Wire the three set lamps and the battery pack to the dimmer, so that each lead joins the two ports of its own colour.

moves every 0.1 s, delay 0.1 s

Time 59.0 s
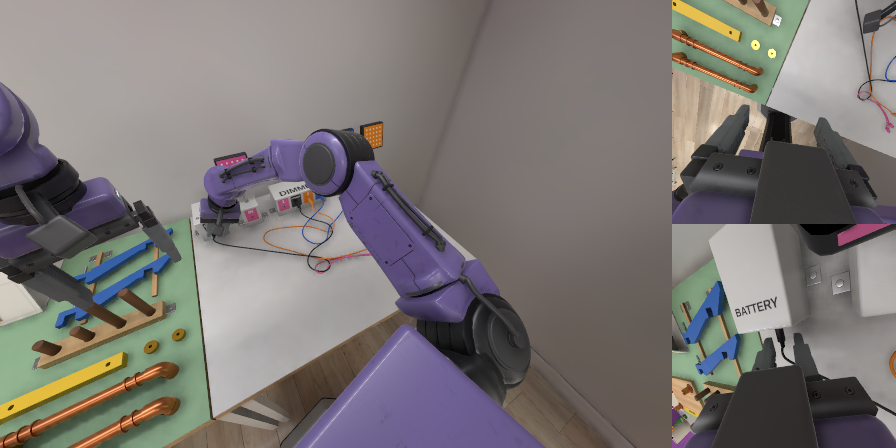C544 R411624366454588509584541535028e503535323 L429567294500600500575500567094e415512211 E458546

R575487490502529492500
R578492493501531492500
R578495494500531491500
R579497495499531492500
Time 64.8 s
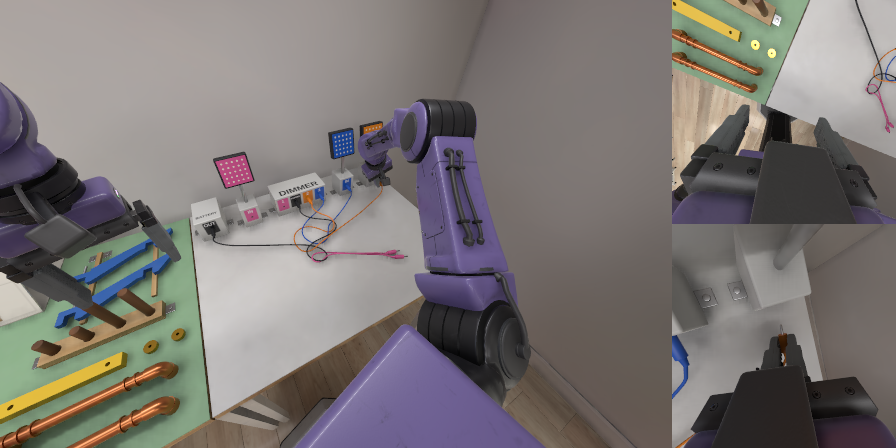C544 R543627433526589538584460536011e538536338 L429567294500600500575500567094e415512210 E458546

hold
hold
hold
hold
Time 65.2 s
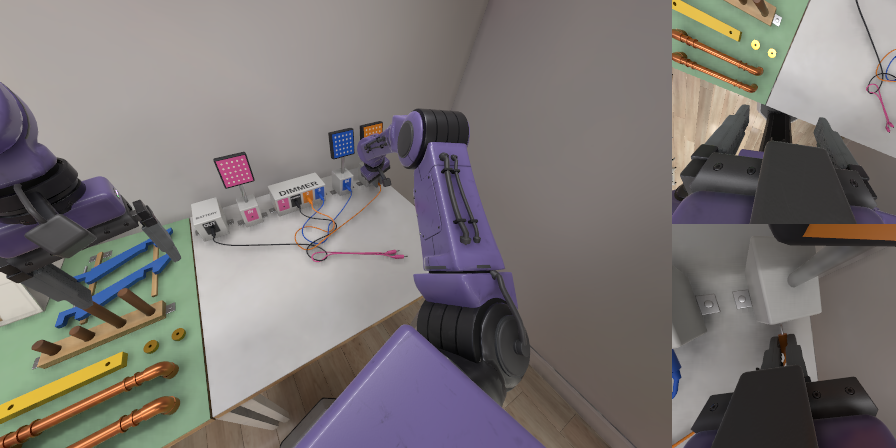C544 R542630436524588541581458542011e539541340 L429567294500600500575500567094e415512211 E458546

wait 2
R501499500
R503498501
R504497503501499500500
R502498504
R499499505
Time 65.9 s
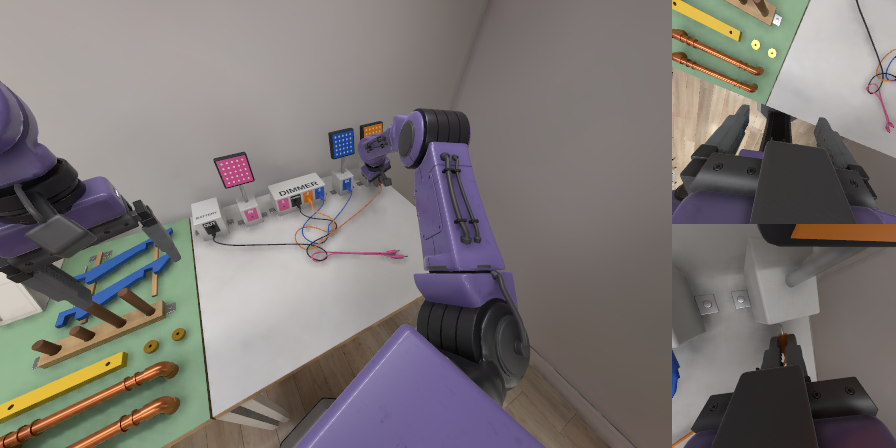C544 R542629436524588542580458542011e539541340 L429567294500600500575500567094e415512211 E458546

R497500506
R497500506
R497500506
R497500506
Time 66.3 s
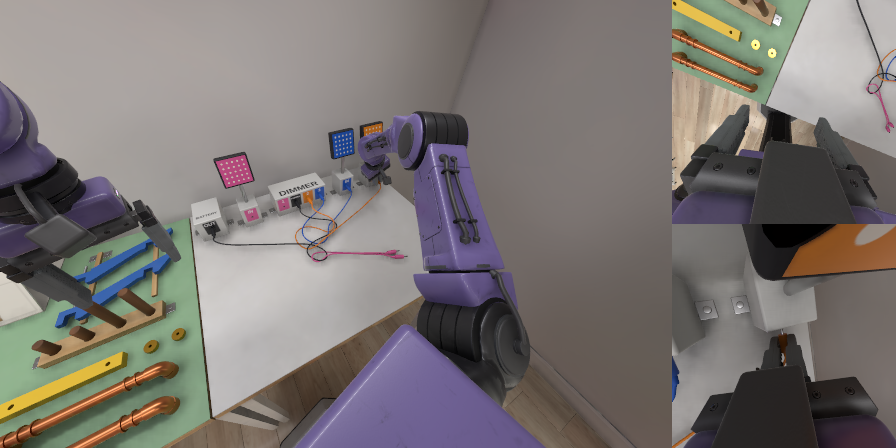C544 R542629438524587542580458542011e539542341 L429567294500600500575500567094e415512211 E458546

R496500506
R496500508
R495500509
R495500509
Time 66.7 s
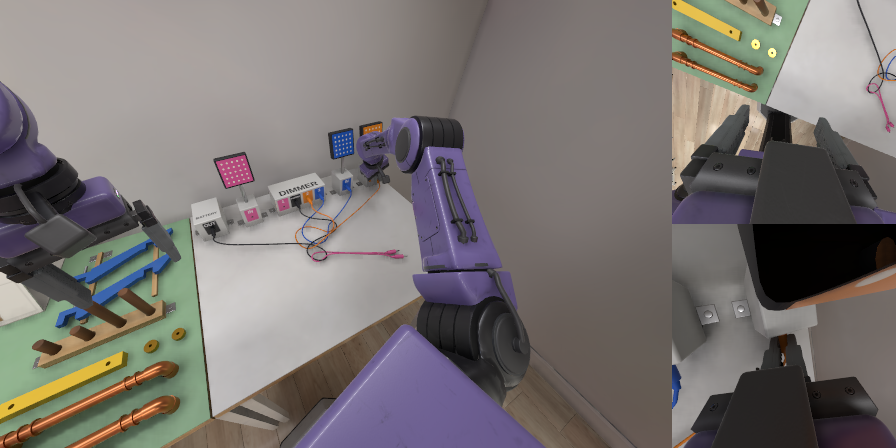C544 R541629440524588542580458542011e538544343 L429567294500600500575500567094e415512211 E458546

R495500510
R493500511
R492500513
R492500513
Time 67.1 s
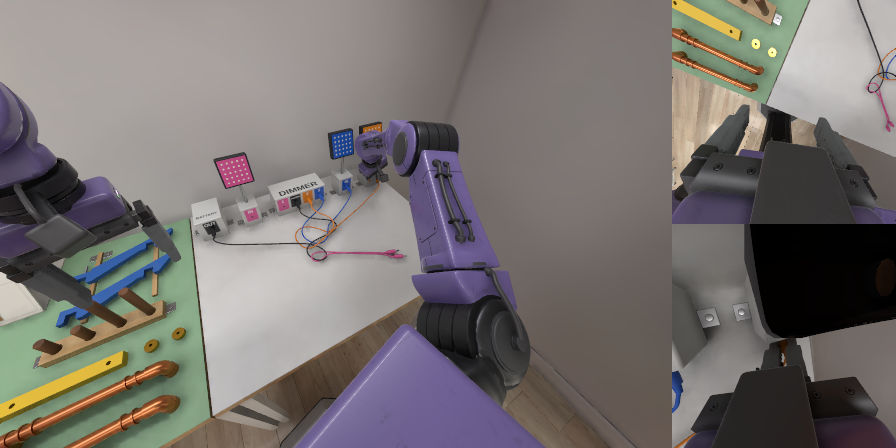C544 R540629442525588541580458542011e537548344 L429567294500600500575500567094e415512212 E458546

R495500509
R496500506
R497500504
R498500502 L498501503
